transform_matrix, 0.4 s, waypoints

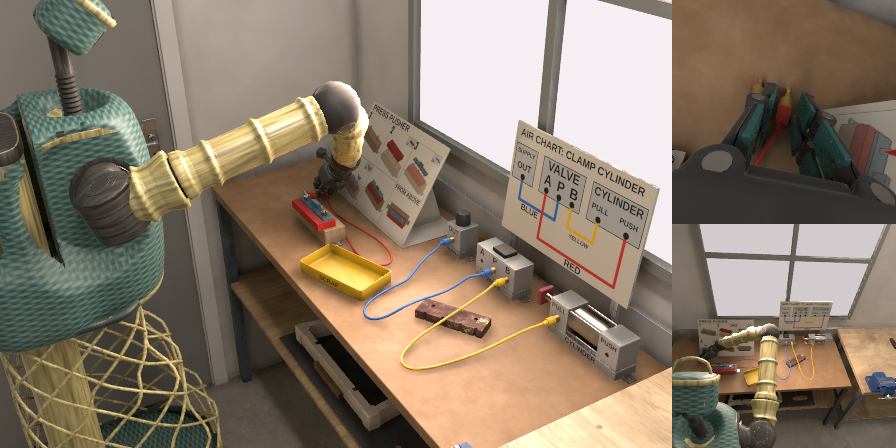R 748 230 33, -1 70 -71, 100 2 0, 26. Camera -91 -1729 1109, 35 79 -49, 90 -43 -5
matrix: -0.013 1.000 -0.008 0.748 0.710 0.015 0.704 0.230 0.704 0.003 -0.710 0.033; gripper: 0.026

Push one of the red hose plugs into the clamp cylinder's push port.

matrix: -0.014 1.000 -0.009 0.748 0.710 0.016 0.704 0.231 0.704 0.004 -0.710 0.032; gripper: 0.000
